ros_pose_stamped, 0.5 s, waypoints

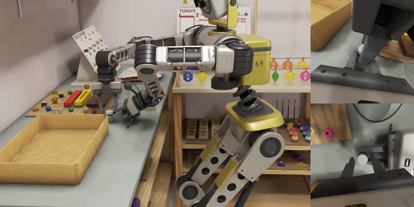R 476 -89 48, 0 0 -100, -99 14 0, 46. L 471 -88 16, 87 -14 -47, -15 -99 0, 31. Base. Camera 506 1539 591, -13 -94 -31, -99 14 -4
right_pose: {position: {x: 0.4760, y: -0.0894, z: 0.0483}, orientation: {x: 0.655, y: -0.756, z: 0.000, w: 0.001}}
right_gripper: {position: 0.0459}
left_pose: {position: {x: 0.4715, y: -0.0879, z: 0.0164}, orientation: {x: 0.854, y: -0.066, z: 0.514, w: 0.040}}
left_gripper: {position: 0.0310}
base: {forward: 0.0000, left: 0.0000, turn_left: 0.000}

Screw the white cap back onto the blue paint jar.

right_pose: {position: {x: 0.4757, y: -0.0891, z: 0.0600}, orientation: {x: 0.763, y: -0.646, z: 0.000, w: 0.000}}
left_pose: {position: {x: 0.4712, y: -0.0880, z: 0.0168}, orientation: {x: 0.856, y: -0.068, z: 0.511, w: 0.041}}
left_gripper: {position: 0.0003}
base: {forward: -0.0002, left: 0.0000, turn_left: 0.000}
